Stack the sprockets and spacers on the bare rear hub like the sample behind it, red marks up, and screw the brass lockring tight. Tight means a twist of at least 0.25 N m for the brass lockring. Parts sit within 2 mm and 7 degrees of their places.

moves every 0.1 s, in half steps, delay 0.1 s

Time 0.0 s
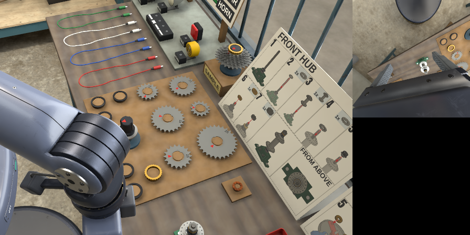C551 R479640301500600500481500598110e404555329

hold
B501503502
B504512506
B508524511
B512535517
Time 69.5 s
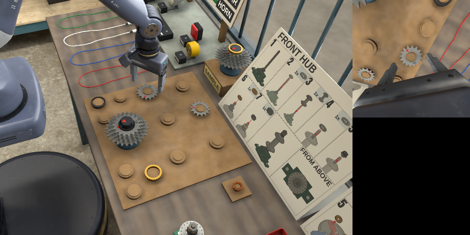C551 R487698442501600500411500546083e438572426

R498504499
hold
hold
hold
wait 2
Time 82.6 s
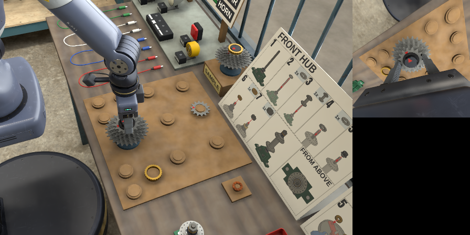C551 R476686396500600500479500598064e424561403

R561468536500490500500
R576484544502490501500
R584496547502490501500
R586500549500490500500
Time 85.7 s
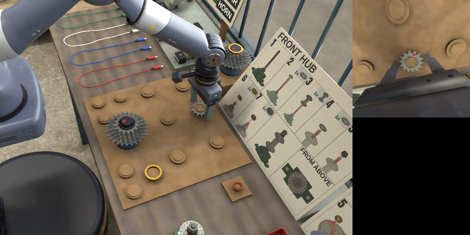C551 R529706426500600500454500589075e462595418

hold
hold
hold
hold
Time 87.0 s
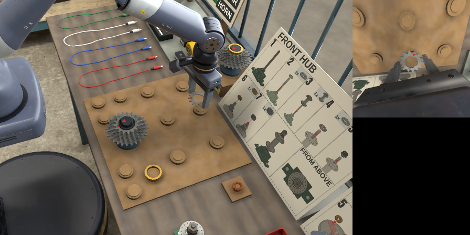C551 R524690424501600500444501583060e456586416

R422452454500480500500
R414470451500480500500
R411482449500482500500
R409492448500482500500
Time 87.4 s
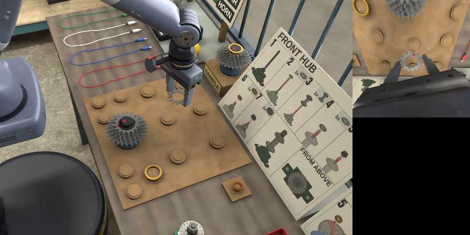C551 R507681414501600501432500573060e442572411

R409498448499482502500
R409500448499480502500
R409500448500480500500
R421502456500482500500
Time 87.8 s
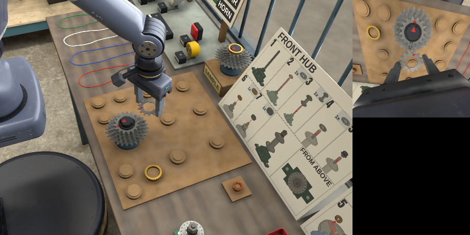C551 R487681402501600501422500563060e429563406

R435506464499482502500
R459512475499488502500
R481514489500496500500
R493510495500498500500
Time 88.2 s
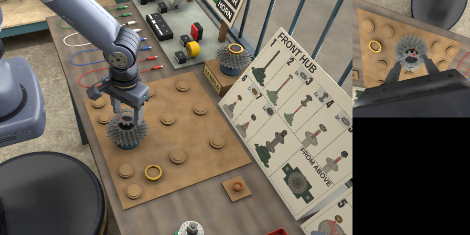C551 R476683396501600501416500554060e421560403

R497504498
hold
R500500500
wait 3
R500504500
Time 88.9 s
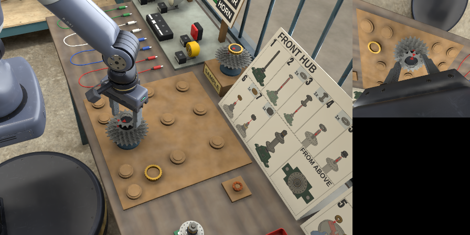C551 R475684395501600501416500554060e422560403

R500510500
R500514500
R498516499
R498514499
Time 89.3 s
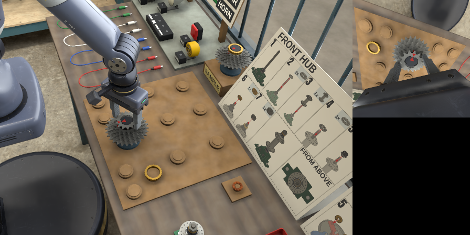C551 R475686395501600501416500554060e424561402

R500510500
hold
hold
hold
R498500499500500500514
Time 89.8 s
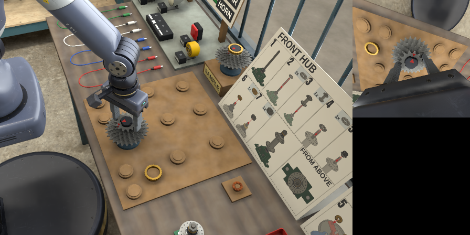C551 R475688395501600501416500554060e425562402

R498500499500500500510
hold
hold
R501490498500502500500
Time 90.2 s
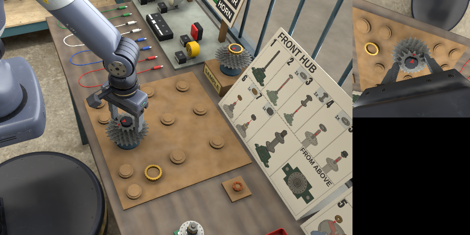C551 R475688395501600501416500554070e425562402

R503472495500504500500
R515462479500510500500
R531464453500518500500
R546478432500524500500
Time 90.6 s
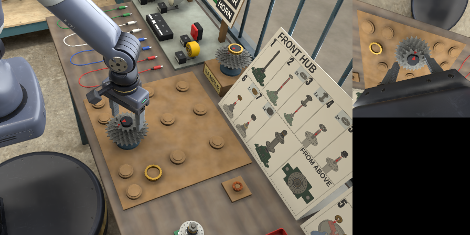C551 R477683393501600501418500557070e423561402

R554498421500524500500
R555520419500522500489
R552540424500522500500
R541556439500524500500
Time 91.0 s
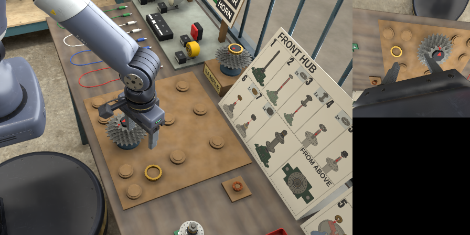C551 R488682377501600501429500570065e430565394

R526566460497524500500
R515560479498518499500
R506540492498510499500
R501520498
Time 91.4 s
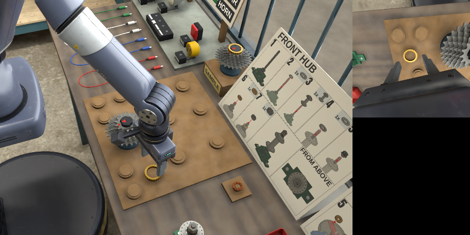C551 R495695367500600501441499581059e441575387

R499508502
hold
R497500500
hold
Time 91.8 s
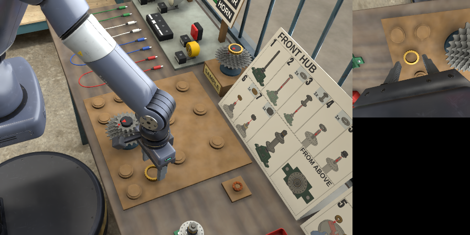C551 R495698367500600500443500582059e443576386

hold
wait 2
R499514502
R499526502
R497526500
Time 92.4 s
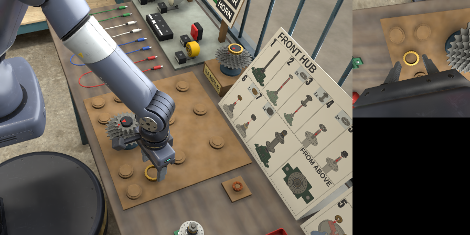C551 R495700367500600500443500582059e444577386

R497518500
R498512499
R500508500
hold
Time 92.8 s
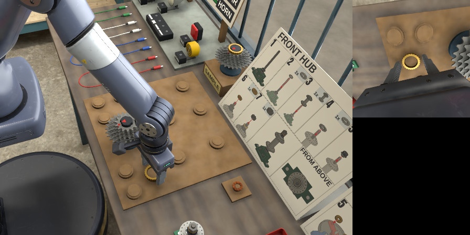C551 R495704367500600500443500582059e446579385

hold
R498500499500500500473
hold
R499498502
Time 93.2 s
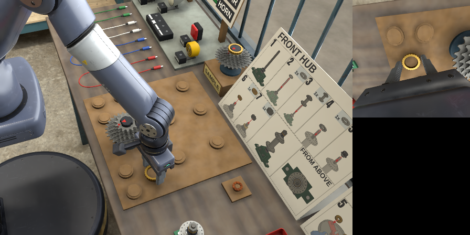C551 R495705367500600500443500582049e446580385

R499498502
R499496502
R498488499
R498476499
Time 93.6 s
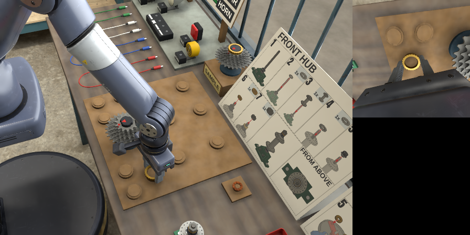C551 R495704367500600500443500582044e446580385

R496460502
R494444508
R486430520
R476422534
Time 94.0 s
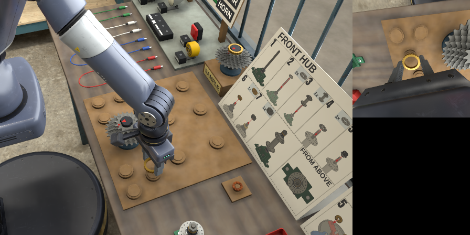C551 R494694368500600500443500582044e442575387

R463432552
R455448566
R448466576
R447480578502502501500
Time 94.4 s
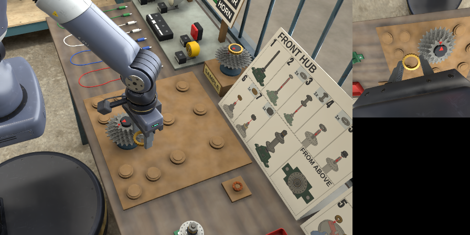C551 R486681381501600500443501582044e429564395

R451496568
R461506555
R476512534
R488514516
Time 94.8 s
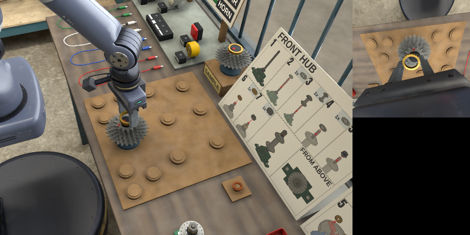C551 R476681394500600500443500582044e421560402

R497510505
R499504502
hold
hold
hold
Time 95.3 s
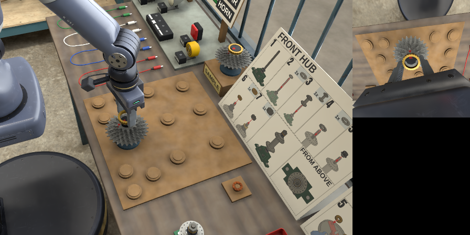C551 R475683396500600501443500582044e421560403

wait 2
R500504497
R498510496
R497514498
R498512499
R500510500
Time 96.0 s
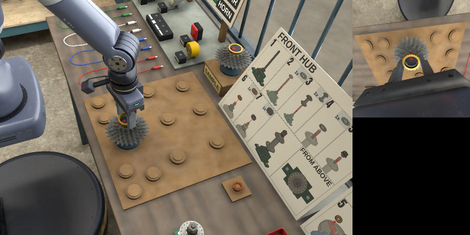C551 R475685395500600501443500582044e423561402

R500508500
R498506499
hold
hold
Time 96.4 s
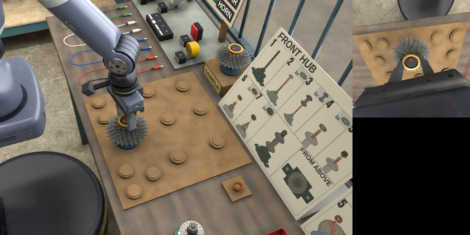C551 R475686395500600501443500582044e424561402

R498502499500542500500
R498502499500586500500
R498502499500604500500
R500502497500604500500
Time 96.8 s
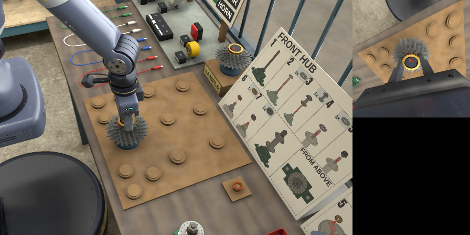C551 R475686395500600501481499598044e424561402

R500502497499604502500
R500502497499606502500
R500502497500604500500
R500502497500604500500
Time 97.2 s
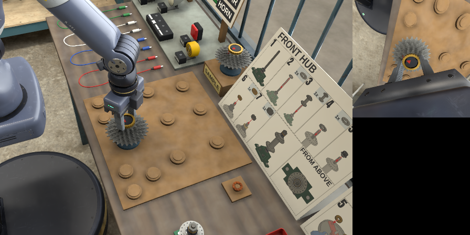C551 R475686395501600501556499583044e424561402

R500502497499604502500
R500502497499604502500
R500502497500604500500
R498502496499606502500
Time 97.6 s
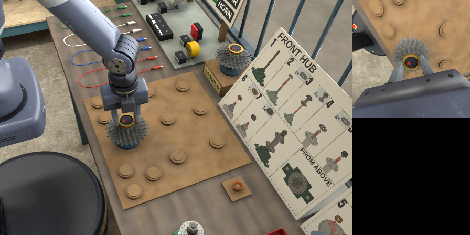C551 R475686395501600501598499521044e424561402

R498502496500604503500
R498502496502604501500
R498502496499604502500
R498502496499604502500
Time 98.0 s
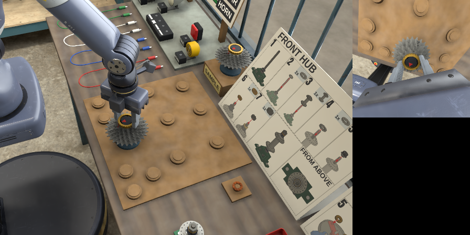C551 R475686395501600501584499446044e424561402

R497502498500604503500
R497502498500602503500
R497502498500584503500
R497502498502560501500
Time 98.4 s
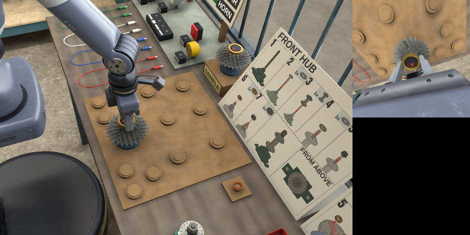C551 R475686395501600500525500403044e424561402

R497500498502534501500
hold
hold
R497502498502500501514
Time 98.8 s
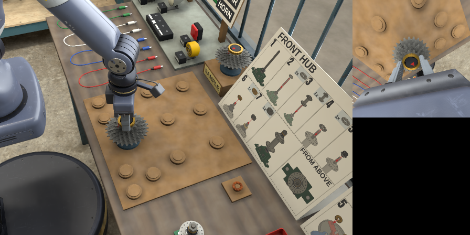C551 R475686395501600500504500400044e424561402

R497502498502500501509
hold
R500498500
R500498500500494500500
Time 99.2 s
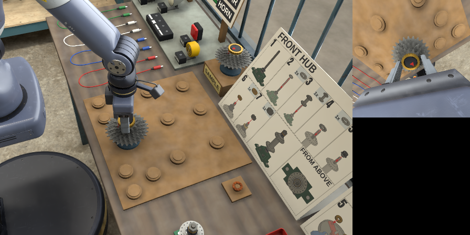C551 R475687395501600501504501400053e424561402

R500498500500456500500
R500500500500414500500
R500500500500394500500
R498500499500392500500
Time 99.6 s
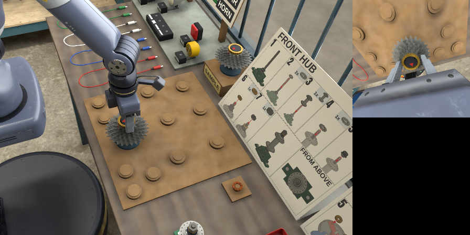C551 R475687395500600501546500411053e424561402

R498498499501392498500
R498498499501392498500
R500500500500392500500
R500500500498394499500
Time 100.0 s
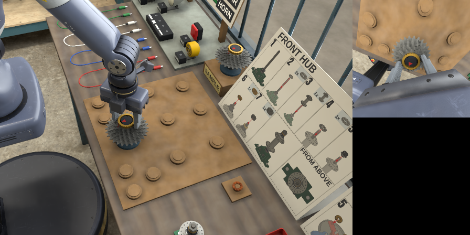C551 R475687395500600501596500473053e424561402

R500500500501394498500
R497500500500392500500
R498500499500394500500
R500498500500394500500
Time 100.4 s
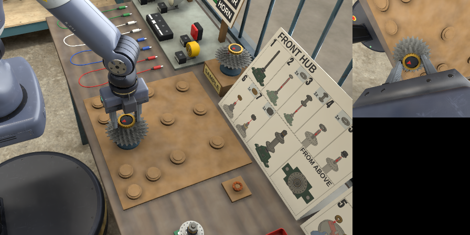C551 R475687395500600500586500550053e424561402

R500498500500392500500
R500500500501392498500
R500500500501392498500
R498500499500392500500
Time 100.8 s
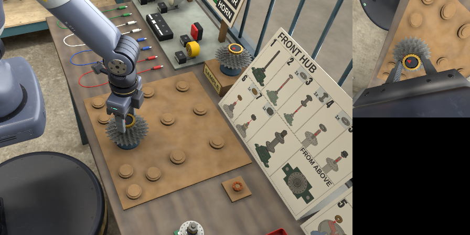C551 R475687395501600501523499597053e424561402

R498500499500392500500
R500500500500394500500
R500498500498394499500
R500498500500392497500
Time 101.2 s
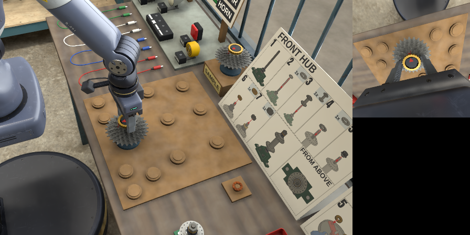C551 R475687395500600501445500583053e425561402

R498500499501392498500
R498500499500394500500
R500500500500394500500
R500498500500392500500
